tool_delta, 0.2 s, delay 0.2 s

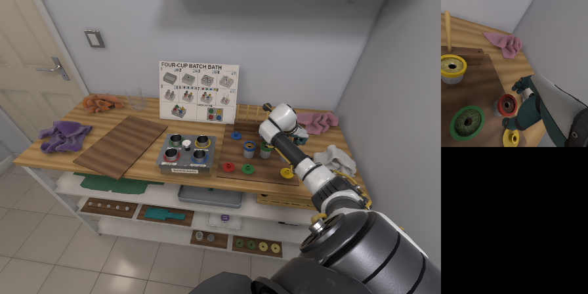R 289 600 614, 0 100 0, 87 0 50, 67, tips 15 6 125, 24 88 126, 6 88 125, -10 40 66, -22 39 59. Base. Head -37 45. Camera 695, 0 70 71, 100 0 0

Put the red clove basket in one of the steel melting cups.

R501500522500500500491t500508500i500498499m500496500r500500500l500500500 B500500500
